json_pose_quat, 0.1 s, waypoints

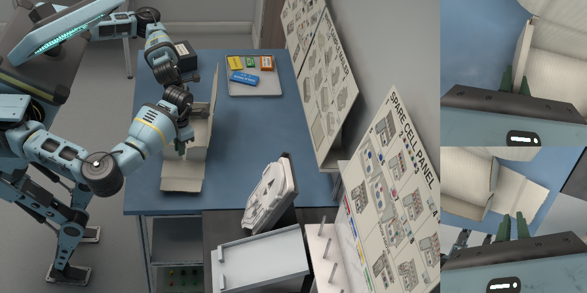R 543 -175 134, 0 0 -100, 57 -82 0, 14. L 556 119 24, 43 0 -90, 1 -100 0, 9. Base. Camera 680 -1309 1318, -1 70 -72, 100 4 3
{"right": {"position": [0.543, -0.175, 0.134], "rotation": [0.001, -0.955, -0.296, -0.001], "gripper": 0.014}, "left": {"position": [0.556, 0.119, 0.024], "rotation": [0.000, 0.976, 0.003, 0.220], "gripper": 0.009}, "base": [0.000, 0.000, 0.000]}

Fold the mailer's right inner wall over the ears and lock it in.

{"right": {"position": [0.549, -0.205, 0.134], "rotation": [-0.003, -0.994, -0.111, -0.002]}, "left": {"position": [0.556, 0.119, 0.020], "rotation": [0.003, 0.976, 0.005, 0.218], "gripper": 0.007}}
